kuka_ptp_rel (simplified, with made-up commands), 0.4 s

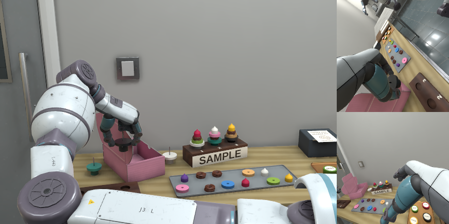R joints 93 33 -17 130 67 -81 69, 634 -30 310, 7 78 -62, 94 15 29, 119, tips 21 -14 152, 30 130 154, 6 130 155. L joints 126 87 -67 84 122 -87 -86, 646 648 184, 37 6 -93, -16 99 0, 30, tips 21 -23 153, 22 -90 155, 8 -55 79. Torso joints 275. Base. Camera -534 402 660, 95 9 -31, 8 -100 -2

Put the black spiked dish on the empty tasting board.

L: PTP_REL {A1 -7.64, A2 2.89, A3 -3.17, A4 2.68, A5 2.61, A6 8.85, A7 -6.06}
L: GRIP(14.5)
